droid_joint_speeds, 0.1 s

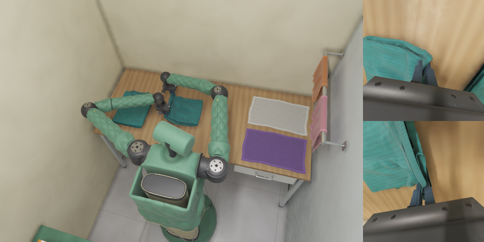R joints 93 -6 -105 70 -85 85 -105, 784 278 911, 0 -16 -99, 1 99 -16, 7. L joints 85 67 -96 130 85 -75 62, 574 271 912, -1 -16 -99, 1 99 -16, 8. Torso joints 667. Base. Camera -510 -339 2698, 49 22 -84, 27 -96 -10

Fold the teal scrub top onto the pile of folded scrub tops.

[0.05, 0.04, 0.03, 0.06, 0.02, 0.03, 0.01, 0.95, 0.05, -0.01, 0.04, 0.07, -0.02, -0.09, 0.09, 0.96, 0.000, 0.000, 0.000, 0.00]
